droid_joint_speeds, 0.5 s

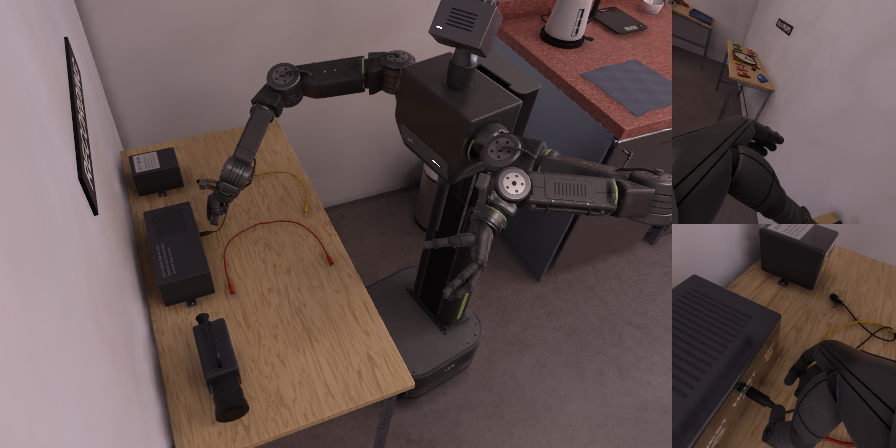R joints 84 34 -106 72 -116 69 -21, 652 -242 62, 46 31 -83, -11 -91 -40, 14, tips 14 21 90, 14 58 91, 5 36 60, -8 34 51, -18 33 47. L joints 55 114 -35 140 -124 60 -25, 436 401 424, 88 -29 -38, -25 -96 16, 81, tips 13 10 103, 18 -89 104, 3 -89 105, -11 -90 102, -24 -88 86. Torso joints 775. Base. Camera 923 798 1168, -38 -57 -73, -85 53 3

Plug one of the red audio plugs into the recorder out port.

[0.12, 0.79, -0.23, 0.68, -0.51, -0.48, -0.77, 0.83, 0.000, 0.000, 0.000, 0.000, 0.000, 0.000, 0.000, 0.000, 0.004, -0.002, 0.002, 0.004, 0.000, -0.001, 0.001, 0.00, 0.00, 0.00, 0.00, 0.00, 0.00, 0.00, 0.00, 0.000, 0.000, 0.000, 0.000, 0.000, 0.000, 0.000, 0.000, 0.000, 0.000, 0.000, 0.000, 0.000, 0.000, 0.000, 0.000, 0.000, 0.000, 0.000]
